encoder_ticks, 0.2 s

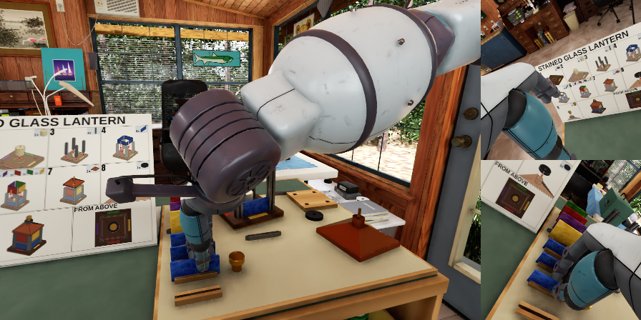R joints -22 138 59 132 62 -83 114, 651 -132 50, 7 -3 -100, 93 -37 8, 0, tips 21 49 152, 33 67 154, 9 68 154. L joints 142 45 -68 104 78 -100 55, 740 171 348, 0 0 -100, -100 0 0, 119, tips 22 14 152, 30 -130 154, 6 -130 154. Torso joints 285. Base. Camera 319 20 311, 79 -55 -26, -57 -82 0
1800,3623,2717,3555,2758,1108,3349,0,21,49,152,33,67,154,9,68,154,3669,2563,1270,3228,2931,913,2670,119,22,14,152,30,-130,154,6,-130,154,285,0,0,2048

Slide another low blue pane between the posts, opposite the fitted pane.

1810,3621,2722,3555,2770,1107,3342,0,23,64,147,32,61,151,8,62,151,3669,2563,1270,3228,2931,913,2670,119,22,14,152,30,-130,154,6,-130,154,285,0,0,2048
